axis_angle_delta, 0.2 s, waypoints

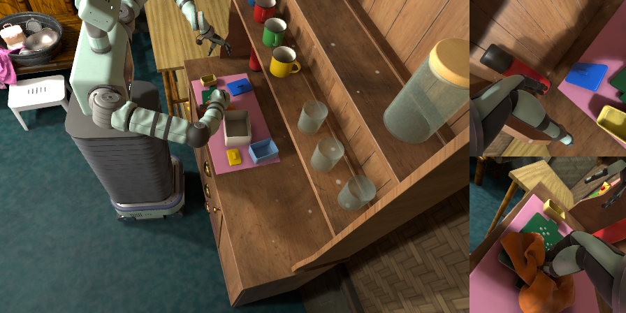R 434 36 32, 0 0 -100, 9 100 0, 0, tips 12 34 105, 19 42 105, 3 38 105. L 459 281 146, 1 0 -100, -100 0 -1, 81, tips 13 10 103, 18 -89 104, 3 -90 105. Base. Camera 344 -937 1234, 11 50 -86, 99 -9 7

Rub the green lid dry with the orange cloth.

right position: 1.8 2.4 -0.2; rotation: -0.93 0.29 0.21 0.2; thumb: 0.7 4.0 -2.6; index: -0.5 -2.7 -1.7; middle: 0.2 -1.3 -0.9
left position: 0.1 0.0 -0.1; rotation: 0.24 0.97 0.06 0.1
base: 0.0 0.0 0.0
